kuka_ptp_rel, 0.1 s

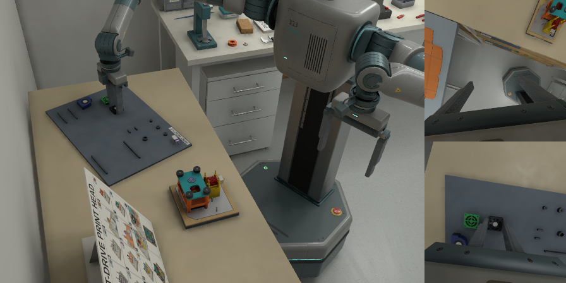R joints 100 68 -116 100 -89 73 40, 555 -484 22, 0 0 -100, 15 99 0, 40. L joints 109 66 -87 124 109 -102 61, 454 346 251, 0 0 -100, 0 -100 0, 128. Torso joints 644. Base. Camera 1342 647 1043, -58 -49 -66, -67 74 4

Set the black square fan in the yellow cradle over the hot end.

R: PTP_REL {A1 0.04, A2 0.01, A3 0.02, A4 0.00, A5 0.05, A6 0.07, A7 -0.03}
R: GRIP(36.9)
